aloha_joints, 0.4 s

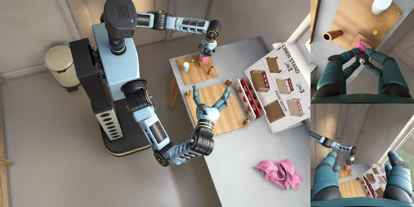R joints 16 52 53 117 -54 89 -131, 347 -335 537, 54 84 -7, 78 -47 41, 112, tips 19 -66 131, 19 66 131, -19 66 131, -19 -66 131. L joints 60 4 -47 60 -138 103 158, 571 65 115, 1 0 -100, -50 86 0, 10, tips 18 13 131, 19 -13 131, -19 -13 131, -19 13 131. Torso joints 740. Base. Camera -4 -662 1475, 12 34 -93, 95 -31 1
[1.044, 0.070, -0.822, 1.039, -2.404, 1.796, 2.753, 0.09, 0.018, 0.013, 0.131, 0.019, -0.013, 0.131, -0.019, -0.013, 0.131, -0.019, 0.013, 0.131, 0.283, 0.909, 0.920, 2.034, -0.949, 1.554, -2.293, 1.00, 0.019, -0.066, 0.131, 0.019, 0.066, 0.131, -0.019, 0.066, 0.131, -0.019, -0.066, 0.131, 0.740, 0.000, 0.000, 0.000]

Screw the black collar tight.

[1.044, 0.071, -0.822, 1.040, -2.404, 1.796, 2.753, 0.00, 0.019, -0.003, 0.123, 0.019, 0.012, 0.118, -0.019, 0.012, 0.118, -0.019, -0.012, 0.118, 0.283, 0.909, 0.921, 2.034, -0.949, 1.554, -2.292, 1.00, 0.019, -0.066, 0.131, 0.019, 0.066, 0.131, -0.019, 0.066, 0.131, -0.019, -0.066, 0.131, 0.740, 0.000, 0.000, 0.000]
